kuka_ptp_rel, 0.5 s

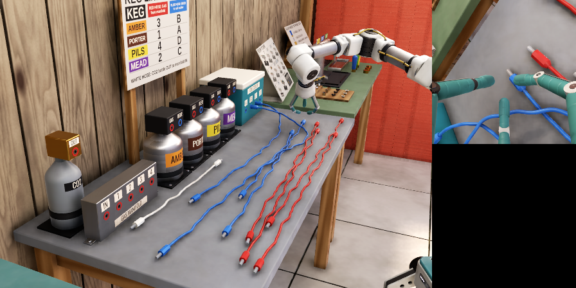R joints 134 60 -119 97 -108 114 130, 545 -501 72, -14 -65 -75, 15 73 -66, 30, tips 0 -21 199, 19 11 199, -18 11 199. Torso joints 157. Base. Camera 898 1311 643, 1 -93 -37, -100 -1 0

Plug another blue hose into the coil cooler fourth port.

PTP_REL {A1 -2.78, A2 0.95, A3 -2.37, A4 -2.00, A5 -0.90, A6 -3.24, A7 2.47}
GRIP(30.0)
